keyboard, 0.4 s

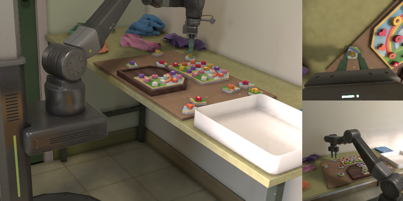R 211 572 2032, 0 100 0, -14 0 -99, 32. Base. Camera 632, 2 38 92, 100 -4 0

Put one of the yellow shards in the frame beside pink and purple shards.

> f12
